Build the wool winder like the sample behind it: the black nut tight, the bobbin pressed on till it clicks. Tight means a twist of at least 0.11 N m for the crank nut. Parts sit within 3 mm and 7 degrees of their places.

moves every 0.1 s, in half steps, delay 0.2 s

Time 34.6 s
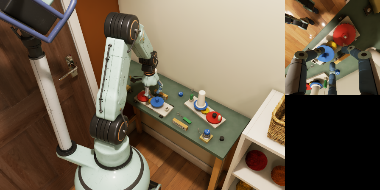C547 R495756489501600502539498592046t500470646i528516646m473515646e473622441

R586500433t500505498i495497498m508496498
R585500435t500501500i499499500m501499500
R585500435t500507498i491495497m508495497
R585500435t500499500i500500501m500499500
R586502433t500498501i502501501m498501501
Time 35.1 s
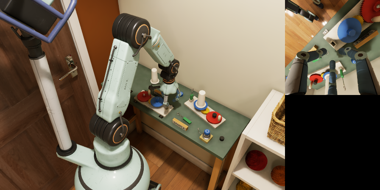C547 R518755471500600502539499592036t500474646i523513646m478513646e483622434

R586502433
R585500435498500499500
R585500435
R582502436
R585502435
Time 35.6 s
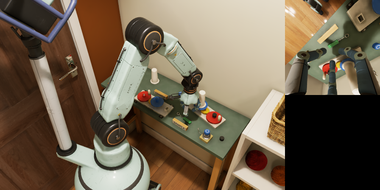C547 R542755453500600501539499592037t500473646i523513646m477513646e494625428

R585504435498500499500
R585508435
R582516436
R573528443
R558538454
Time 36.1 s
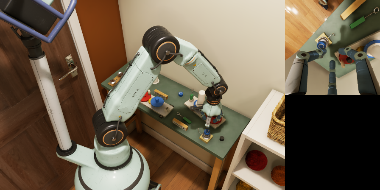C547 R565756435499600501538499592038t500473647i523513646m477513646e508632422

R537542472
R518536488
R506520496
hold
hold
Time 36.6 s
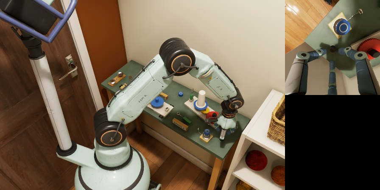C547 R576766427500600501538500592038t500473647i523513646m477513646e518640419

hold
R501518503
R503536503
R501538503
R499532502
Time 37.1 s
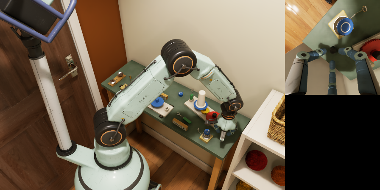C547 R576770427500600500539500592038t500473647i523513646m477513646e519642420

R500524500
R500516500
R500508500
hold
hold
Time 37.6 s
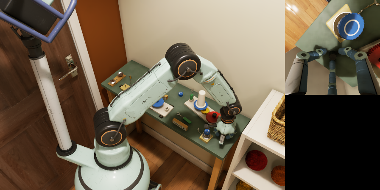C547 R577775427500600500539500592038t500473646i523513646m477513646e522645421

Rt500505500i496498500m504498500
hold
Rt500505500
Rt500505500i496498500m504498500
Rt500505500i496498500m504498500
Rt500505500i496498500m504498500
